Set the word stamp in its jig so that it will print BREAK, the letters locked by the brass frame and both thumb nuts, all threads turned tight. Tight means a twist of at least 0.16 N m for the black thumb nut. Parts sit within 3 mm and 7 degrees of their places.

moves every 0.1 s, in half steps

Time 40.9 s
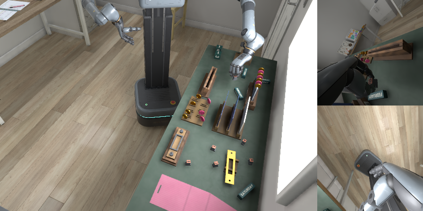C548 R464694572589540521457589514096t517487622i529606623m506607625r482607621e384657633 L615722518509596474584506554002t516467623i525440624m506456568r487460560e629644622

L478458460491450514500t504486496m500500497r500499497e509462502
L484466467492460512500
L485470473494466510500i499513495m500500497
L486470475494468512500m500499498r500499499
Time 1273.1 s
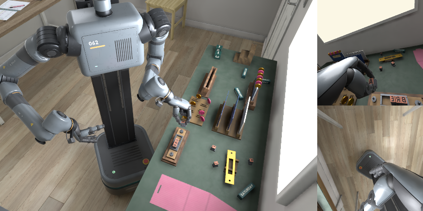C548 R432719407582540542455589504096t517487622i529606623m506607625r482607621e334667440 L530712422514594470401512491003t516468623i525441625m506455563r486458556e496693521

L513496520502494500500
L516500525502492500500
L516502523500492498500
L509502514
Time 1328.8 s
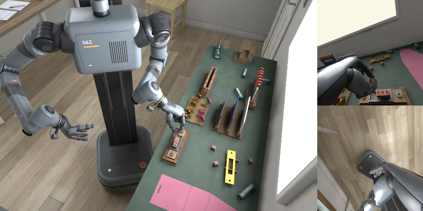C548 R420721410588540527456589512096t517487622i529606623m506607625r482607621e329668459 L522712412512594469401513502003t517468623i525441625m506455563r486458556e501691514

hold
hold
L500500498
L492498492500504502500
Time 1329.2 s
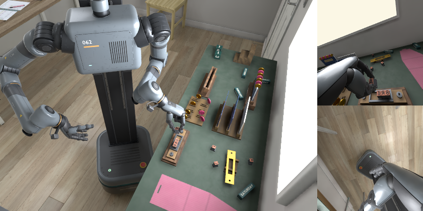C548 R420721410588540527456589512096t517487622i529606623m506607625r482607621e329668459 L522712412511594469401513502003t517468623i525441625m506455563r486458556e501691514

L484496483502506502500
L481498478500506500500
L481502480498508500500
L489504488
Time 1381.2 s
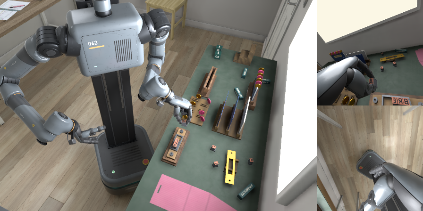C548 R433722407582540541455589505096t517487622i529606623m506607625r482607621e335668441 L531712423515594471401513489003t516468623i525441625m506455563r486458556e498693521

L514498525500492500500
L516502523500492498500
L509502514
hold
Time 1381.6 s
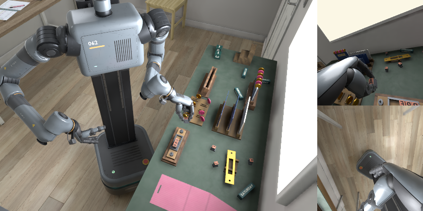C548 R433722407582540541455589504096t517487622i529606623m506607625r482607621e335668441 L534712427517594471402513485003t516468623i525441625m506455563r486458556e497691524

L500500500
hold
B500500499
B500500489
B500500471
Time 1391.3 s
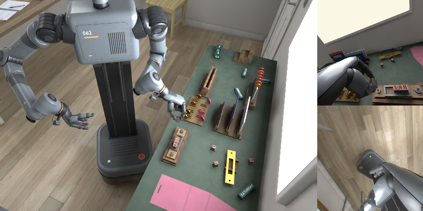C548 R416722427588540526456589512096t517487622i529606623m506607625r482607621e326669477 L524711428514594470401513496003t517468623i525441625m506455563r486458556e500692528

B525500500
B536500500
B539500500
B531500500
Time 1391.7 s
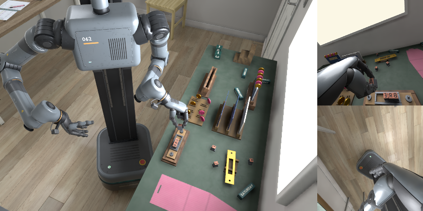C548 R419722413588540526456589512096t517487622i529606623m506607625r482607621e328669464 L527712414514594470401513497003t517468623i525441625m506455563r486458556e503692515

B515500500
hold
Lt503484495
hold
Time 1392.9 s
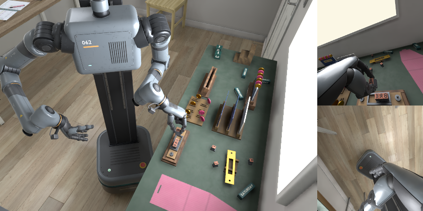C548 R419722410588540526456589512096t517487622i529606623m506607625r482607621e329669460 L523711409511595469401512502003t517468623i525441625m506455563r486458556e503693510

L482502492498506500500
hold
hold
hold
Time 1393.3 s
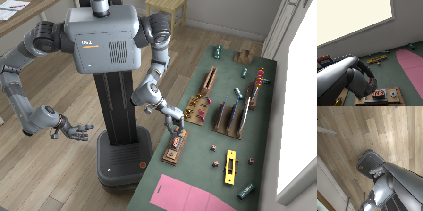C548 R419722410588540526456589512096t517487622i529606623m506607625r482607621e329669460 L520711407510594468401512505003t517468623i525441625m506455563r486458556e503693509

B500500501
B500500511
L500500500 B500500529
R502500500 L502500502 B500500546
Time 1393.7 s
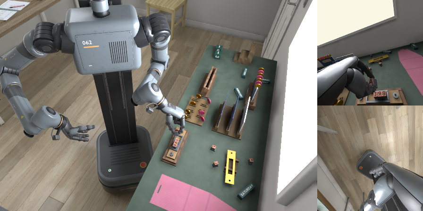C548 R422722409587540529456589511096t517487622i529606623m506607625r482607621e330669456 L523711410511594469401512501003t517468623i525441625m506455563r486458556e502693511

B500500553
B500500547
B500500532
B500500512
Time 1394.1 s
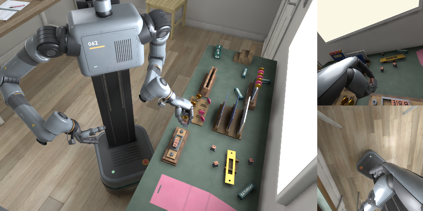C548 R433722407582540541455589504096t517487622i529606623m506607625r482607621e335669440 L533712423515594470402512487003t517468623i525441625m506455563r486458556e498693520

R496500501 L498498498
L498500498
hold
hold
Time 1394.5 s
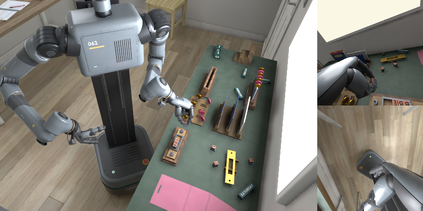C548 R433722407582540541455589505096t517487622i529606623m506607625r482607621e335669441 L533712422515594470402512488003t517468623i525441625m506455563r486458556e498693520

hold
hold
L504498509500498500500
L508496519502496500500
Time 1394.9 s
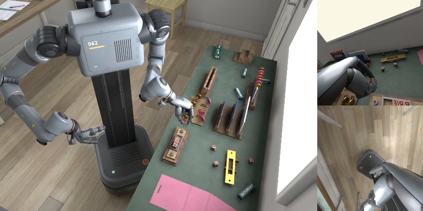C548 R433722407582540541455589505096t517487622i529606623m506607625r482607621e335669441 L533711423516594471402512487003t517468623i525441625m506455563r486458556e498693520

L510498524502494500500
L509502522500494498500
L505504513
hold
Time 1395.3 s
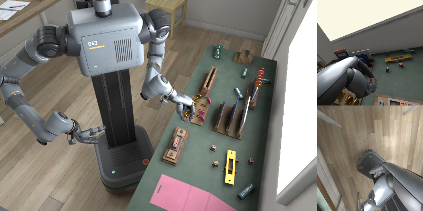C548 R433722407582540541455589504096t517487622i529606623m506607625r482607621e335669441 L535712427517594471402513484003t517468623i525441625m506455563r486458556e497691524

hold
B500500499
B500500489
B500500471
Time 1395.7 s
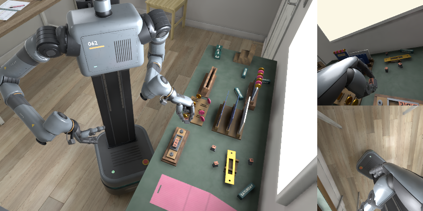C548 R431722407583540539455589505096t517487622i529606623m506607625r482607621e335669442 L534712426517594471402513485003t517468623i525441625m506455563r486458556e497691523

R498500500 B500500454
L498498498 B500500447
B500500453
L500500500 B500500468
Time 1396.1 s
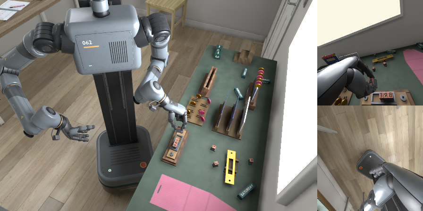C548 R420722410588540527456589512096t517487622i529606623m506607625r482607621e329668458 L524711412513594469401513500003t517468623i525441625m506455563r486458556e502691515

hold
L504500501
L502500502
R502500500
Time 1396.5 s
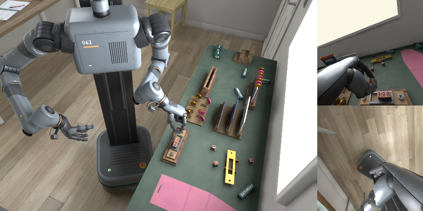C548 R419722410588540526456589512096t517487622i529606623m506607625r482607621e329668460 L524712412512594469401513501003t517468623i525441625m506455563r486458556e503691513

hold
hold
hold
L506498488
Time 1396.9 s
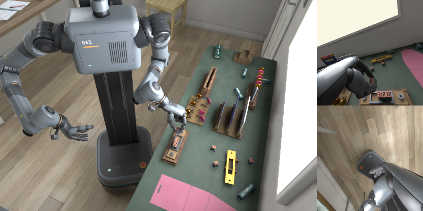C548 R420722410588540526456589512096t517487622i529606623m506607625r482607621e329669459 L524711412512594469401513501003t517468623i525441625m506455563r486458556e503691514

L513498476500498502500
L514500470500496502500
L512502473
L509502484500498498500
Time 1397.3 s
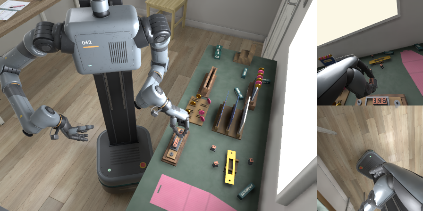C548 R420722410588540526456589512096t517487622i529606623m506607625r482607621e329669460 L527712406512594469401513499003t517468623i525441625m506455563r486458556e503695507

hold
hold
hold
B499500500
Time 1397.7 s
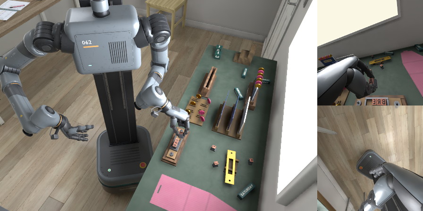C548 R419722410588540526456589512096t517487622i529606623m506607625r482607621e329669460 L527712406513594469401513498003t517468623i525441625m506455563r486458556e503695506

B490500500
B475500500
L499498506498500500500 B463500501
B461500501
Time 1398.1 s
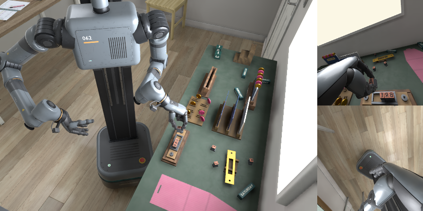C548 R417722421588540526456589512096t517487622i529606623m506607625r482607621e327669469 L525712417513594469401513498003t517468623i525441625m506455563r486458556e501695515

L498496509 B470500500
B486500500
hold
hold
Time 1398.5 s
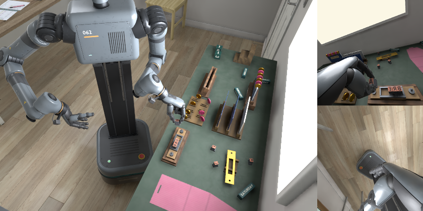C548 R416722427588540526456589512096t517487622i529606623m506607625r482607621e326669477 L524712423513594469401513498003t517468623i525441625m506455563r486458556e499695524

hold
hold
hold
hold
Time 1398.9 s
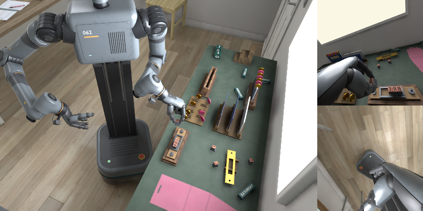C548 R416722427588540526456589512096t517487622i529606623m506607625r482607621e326669476 L523711424513594469401513498003t517468623i525441625m506455563r486458556e499695523

hold
hold
hold
L499496513
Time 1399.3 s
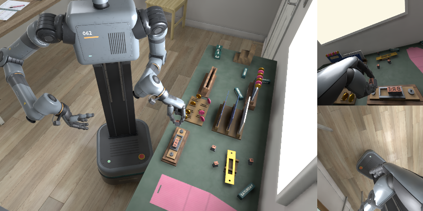C548 R416722427588540526456589512096t517487622i529606623m506607625r482607621e326669476 L524712423513594469401513498003t517468623i525441625m506455563r486458556e499695523

L501496522502498502500
L500500525502498500500
L499502523
L499502515
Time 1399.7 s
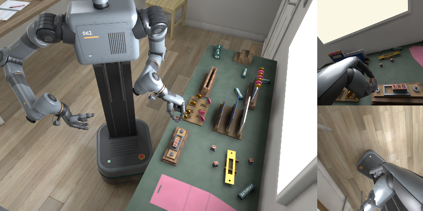C548 R416722427588540526456589512096t517487622i529606623m506607625r482607621e326669477 L523711428513594470401513497003t517468623i525441625m506455563r486458556e499693528

L501500506
hold
hold
B501500500
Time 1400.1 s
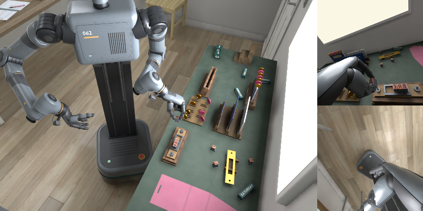C548 R416722427588540526456589512096t517487622i529606623m506607625r482607621e326669477 L523712429513594470401513497003t517468623i525441625m506455563r486458556e499692529

B510500500
B524500500
B536500500
B539500500
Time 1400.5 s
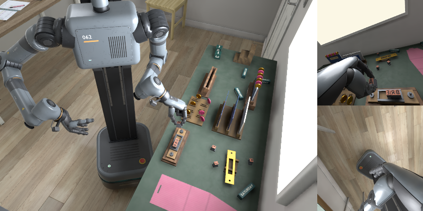C548 R419722416588540526456589512096t517487622i529606623m506607625r482607621e328669468 L525711418513594469401513497003t517468623i525441625m506455563r486458556e500692520

B532500500
B516500500
hold
hold
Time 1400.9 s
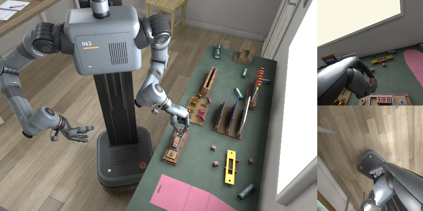C548 R420722409588540526456589512096t517487622i529606623m506607625r482607621e329669459 L527712411513594470401513497003t517468623i525441625m506455563r486458556e502692511

hold
hold
hold
hold
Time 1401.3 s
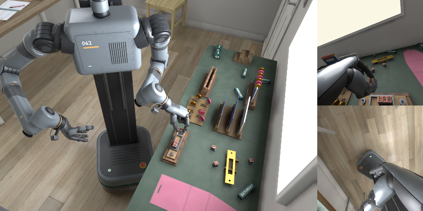C548 R420722409588540526456589512096t517487622i529606623m506607625r482607621e329669459 L527712411513594470401513498003t517468623i525441625m506455563r486458556e502692512

hold
L503496493
L505496478
L508500472e510512471
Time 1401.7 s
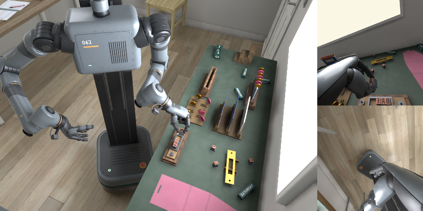C548 R420722410588540526456589512096t517487622i529606623m506607625r482607621e329669459 L527711408513594470401513497003t517468623i525441625m506455563r486458556e502694509

L506504474498498500500e519510475
L503502487
L502498498
hold
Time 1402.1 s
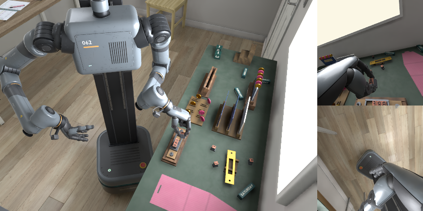C548 R420722410588540526456589512096t517487622i529606623m506607625r482607621e329669459 L528711406513594469401513496003t517468623i525441625m506455563r486458556e504695505

hold
B499500500
B490500500
B476500500
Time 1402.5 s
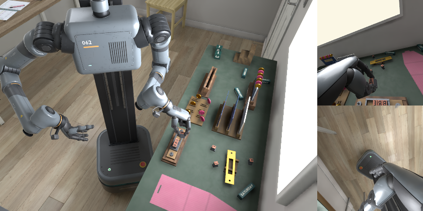C548 R419722411588540526456589513096t517487622i529606623m506607625r482607621e329669461 L528712407513594470401513497003t517468623i525441625m506455563r486458556e504695507

B464500500
B461500500
B469500500
B485500500
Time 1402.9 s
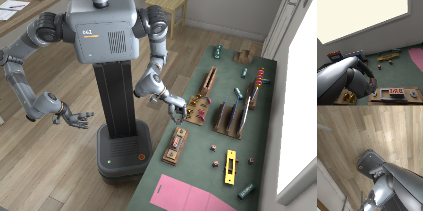C548 R416721429588540526456589511096t517487622i529606623m506607625r482607621e326669476 L525711425514594468401513496003t517468623i525441625m506455563r486458556e501695522

hold
hold
hold
hold
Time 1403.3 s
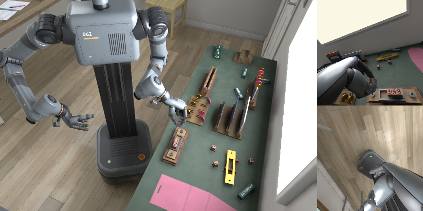C548 R417722426588540526456589512096t517487622i529606623m506607625r482607621e326669476 L525712422513594469401513497003t517468623i525441625m506455563r486458556e501695522

hold
hold
hold
L499500506502500502500
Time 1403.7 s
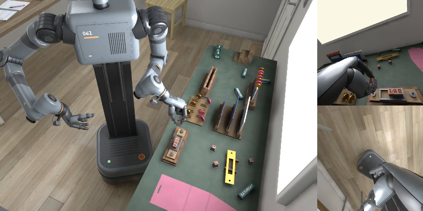C548 R417722426588540526456589512096t517487622i529606623m506607625r482607621e326669476 L525711423513594469401513497003t517468623i525441625m506455563r486458556e501695523

L497498521
L496498528
L498502525500500498500
L499504513
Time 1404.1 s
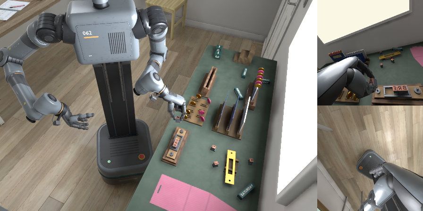C548 R416722427588540526456589512096t517487622i529606623m506607625r482607621e326669476 L524712428513594470401513497003t517468623i525441625m506455563r486458556e501693528

L498502502
hold
hold
B501500500
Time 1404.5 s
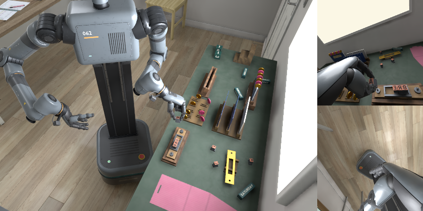C548 R416722427588540526456589512096t517487622i529606623m506607625r482607621e326669476 L524712428513594470401513497003t517468623i525441625m506455563r486458556e501692528

B510500500
B524500500
B536500500
B538500500
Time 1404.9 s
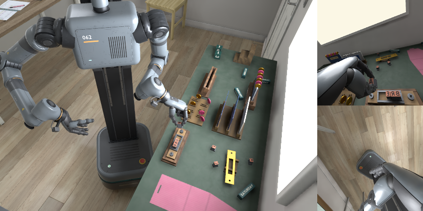C548 R419722415588540526456589512096t517487622i529606623m506607625r482607621e328669467 L526711417513594469401513497003t517468623i525441625m506455563r486458556e502692519

B531500500
B516500500
hold
hold
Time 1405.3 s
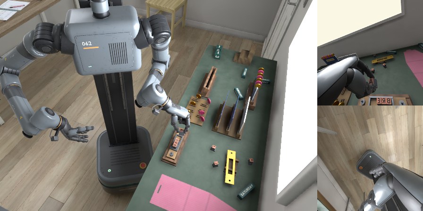C548 R420722409588540526456589512096t517487622i529606623m506607625r482607621e329669459 L527712411513594470401513497003t517468623i525441625m506455563r486458556e504693511

hold
hold
hold
hold
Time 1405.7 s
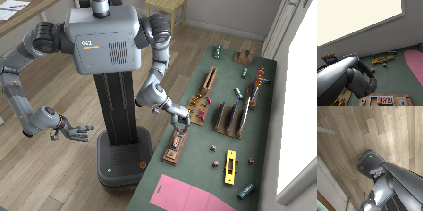C548 R420722409588540526456589512096t517487622i529606623m506607625r482607621e329669459 L527712410513594470401513497003t517468623i525441625m506455563r486458556e504692511

hold
L487496497500504500500
L474496485500510502500
L469500480500512502500
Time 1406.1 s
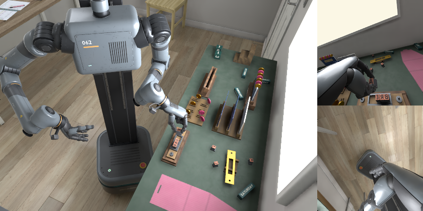C548 R420722409588540526456589512096t517487622i529606623m506607625r482607621e329669459 L524711409511594469401512501003t517468623i525441625m506455563r486458556e504693510

L471502482498510500500
L482502492498506500500
hold
hold
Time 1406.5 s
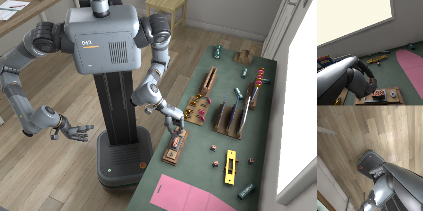C548 R420722409588540526456589512096t517487622i529606623m506607625r482607621e329669459 L520712407510594468401512505003t517468623i525441625m506455563r486458556e503693509

hold
B500500501
B500500511
B500500529
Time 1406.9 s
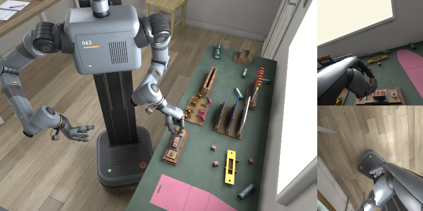C548 R421722409588540528456589511096t517487622i529606623m506607625r482607621e329669458 L522712409511594468401512503003t517468623i525441625m506455563r486458556e503693510

R502500500 L502500502 B500500546
B500500553
B500500547
B500500532
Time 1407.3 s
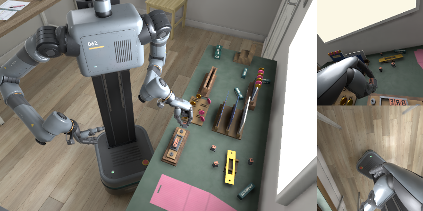C548 R433722407582540540455589505096t517487622i529606623m506607625r482607621e334669442 L532712422515594470401512488003t517468623i525441625m506455563r486458556e499693519

hold
R496500501 L498498498
hold
hold
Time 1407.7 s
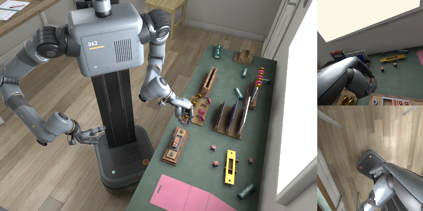C548 R433722407582540541455589504096t517487622i529606623m506607625r482607621e335669440 L532711422515594470401512488003t517468623i525441625m506455563r486458556e498693520

hold
hold
hold
L500500502
L504498509500498500500
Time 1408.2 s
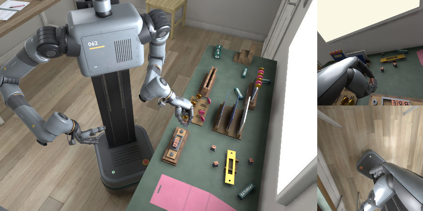C548 R433722407582540541455589504096t517487622i529606623m506607625r482607621e335669440 L533712422515594470401512488003t517468623i525441625m506455563r486458556e498693520

L508496519502496500500
L510500524502494500500
L509504522500494498500
L506502515500496498500
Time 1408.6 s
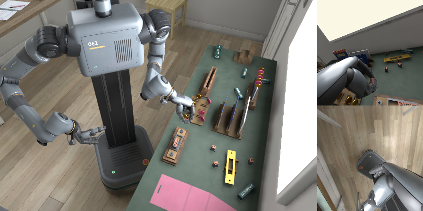C548 R433722407582540541455589504096t517487622i529606623m506607625r482607621e335669440 L535712427517594471402513484003t517468623i525441625m506455563r486458556e497692523

hold
L500500500
hold
B500500498
B500500488
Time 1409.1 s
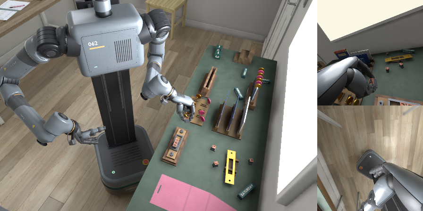C548 R433722407582540541455589504096t517487622i529606623m506607625r482607621e335669440 L535712427517594472402513483003t517468623i525441625m506455563r486458556e497691524

B500500471
R498500500 L498500498 B500500454
B500500447
B500500453
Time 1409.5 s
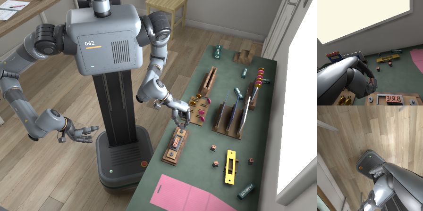C548 R424722408586540531455589510096t517487622i529606623m506607625r482607621e331669453 L527712416514594470401513495003t517468623i525441625m506455563r486458556e501691517

B500500468
hold
R504500499 L504500501
Lt503484495
